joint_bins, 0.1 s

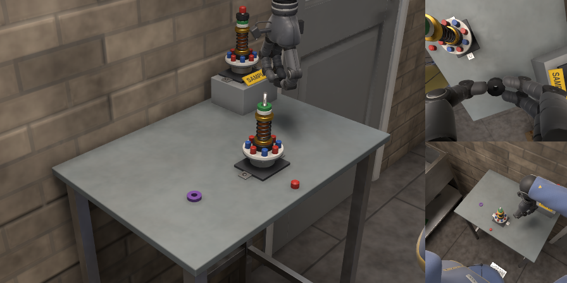R joints 125 31 -116 121 -69 22 -153, 629 -99 147, 1 -1 -100, 87 -50 1, 26, tips 0 -27 158, 15 21 160, -15 22 160. Torso joints 592. Camera -57 929 686, 57 -65 -50, -75 -66 -1

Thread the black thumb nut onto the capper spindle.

132 122 131 128 130 134 113 18 128 128 128 128 128 128 128 128 128 127
